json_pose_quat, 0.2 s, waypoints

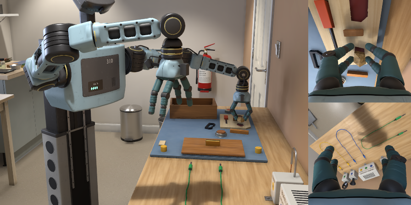R 552 -141 1135, 0 0 -100, 0 100 0, 112, tips 19 -66 131, 19 66 131, -19 66 131, -19 -66 131. L 393 668 876, 0 0 -100, 89 45 0, 24, tips 19 20 131, 19 -20 131, -19 -22 131, -19 22 131. Base. Camera 1113 -918 1393, -61 75 -25, 78 62 -1
{"right": {"position": [0.552, -0.141, 1.135], "rotation": [0.000, -0.001, -1.000, 0.001], "gripper": 0.112, "thumb": [0.019, -0.066, 0.131], "index": [0.019, 0.066, 0.131], "middle": [-0.019, 0.066, 0.131], "ring": [-0.019, -0.066, 0.131]}, "left": {"position": [0.393, 0.668, 0.876], "rotation": [0.000, -0.525, -0.851, 0.000], "gripper": 0.024, "thumb": [0.019, 0.020, 0.131], "index": [0.019, -0.020, 0.131], "middle": [-0.019, -0.022, 0.131], "ring": [-0.019, 0.022, 0.131]}, "base": [0.000, 0.000, 0.000]}

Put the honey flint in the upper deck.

{"left": {"position": [0.393, 0.669, 0.868], "rotation": [0.001, -0.529, -0.849, -0.002], "thumb": [0.019, 0.020, 0.132], "index": [0.019, -0.020, 0.132], "middle": [-0.019, -0.013, 0.129], "ring": [-0.019, 0.012, 0.129]}}
